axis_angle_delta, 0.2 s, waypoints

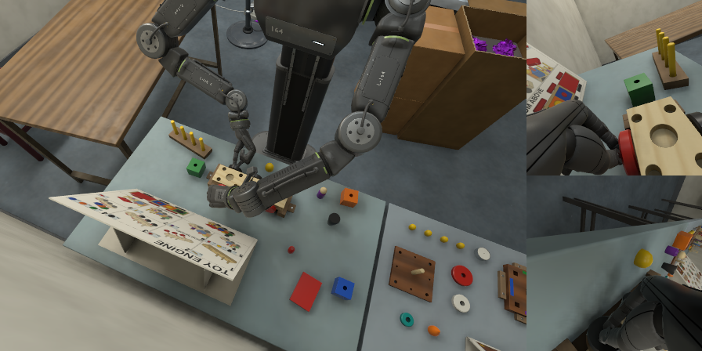R 388 -72 33, 88 -14 -46, -3 94 -34, 0, tips 13 33 105, 14 43 106, 6 37 62, -8 34 55, -18 33 50. L 500 -71 35, -34 -9 -94, -26 97 0, 0, tips 11 -37 104, 14 -45 106, 6 -38 55, -8 -35 49, -18 -35 45. Base. Camera 776 129 801, -44 -12 -89, -37 93 6

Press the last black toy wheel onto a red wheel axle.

right position: 0.5 0.0 -0.1; thumb: 0.1 1.0 -0.4; index: 0.1 -0.9 -0.4; middle: 0.0 0.0 -0.1; ring: 0.0 0.0 -0.1; little: 0.0 0.0 -0.1
left position: 0.0 0.0 0.0; gripper: 0.1; thumb: 0.2 -0.6 -0.2; index: 0.1 0.7 -0.3; middle: 0.0 0.0 -0.1; ring: 0.0 0.0 0.0; little: 0.0 0.0 0.0
base: 0.0 0.0 0.0
